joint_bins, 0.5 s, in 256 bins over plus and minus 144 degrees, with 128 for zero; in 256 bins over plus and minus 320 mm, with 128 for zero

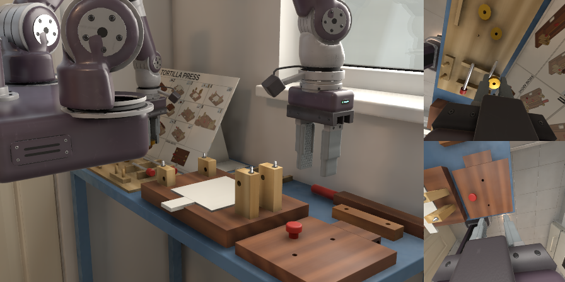R joints 25 20 20 116 0 24 -25, 352 -325 190, -1 0 -100, 1 -100 0, 40. L joints 25 37 35 84 -2 23 82, 424 362 87, 1 1 -100, 96 26 1, 24. Torso joints 758. Base. Camera -213 -820 409, 57 79 -24, 81 -59 -1

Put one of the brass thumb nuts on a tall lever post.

128 128 128 128 128 128 128 108 110 120 130 136 128 127 148 0 128 128 128 128
